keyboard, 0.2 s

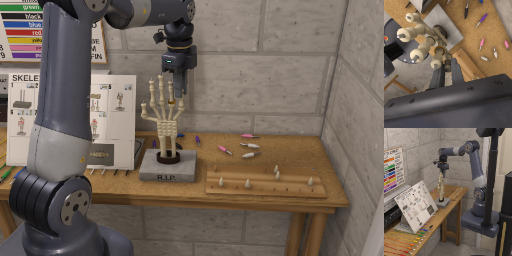R -35 401 900, 0 100 1, 48 -1 88, 15. Base. Camera 674, 0 50 87, 100 1 0

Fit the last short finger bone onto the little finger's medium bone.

> f1 w1 x15
